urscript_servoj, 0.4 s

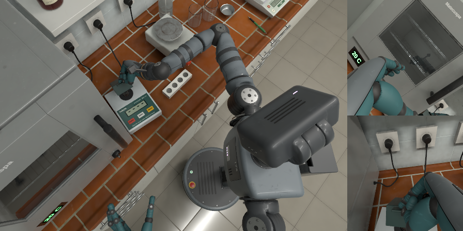R joints 94 82 -93 121 -140 70 -50, 501 -348 154, 61 26 -75, 39 -92 0, 0, tips 21 44 80, 17 47 124, 6 44 75, -10 40 66, -22 39 60. L joints 45 87 -50 130 61 4 111, 425 116 282, 15 -99 -1, -99 -15 -5, 96, tips 15 12 123, 21 -106 124, 4 -106 125, -13 -107 122, -28 -104 102. Torso joints 749. Camera 312 89 958, -2 -33 -94, -100 4 1
servoj([1.6325, 1.4326, -1.6275, 2.1077, -2.4398, 1.2185, -0.8765]) # right
rq_move(255) # right
set_thumb([0.021, 0.044, 0.080]) # right
set_index([0.017, 0.047, 0.124]) # right
set_middle([0.006, 0.044, 0.075]) # right
set_ring([-0.010, 0.040, 0.066]) # right
set_little([-0.022, 0.039, 0.060]) # right
servoj([0.7855, 1.5107, -0.8718, 2.2773, 1.0623, 0.0659, 1.9386]) # left
rq_move(0) # left
set_thumb([0.015, 0.012, 0.123]) # left
set_index([0.021, -0.106, 0.124]) # left
set_middle([0.004, -0.106, 0.125]) # left
set_ring([-0.013, -0.107, 0.122]) # left
set_little([-0.028, -0.104, 0.102]) # left
set_torso([0.749])

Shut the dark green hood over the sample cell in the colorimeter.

servoj([1.6081, 1.4066, -1.7324, 2.2651, -2.5732, 1.3027, -0.6758]) # right
set_index([0.017, 0.048, 0.125]) # right
set_middle([0.006, 0.043, 0.075]) # right
servoj([0.7777, 1.5094, -0.8666, 2.2765, 1.0696, 0.0670, 1.9290]) # left
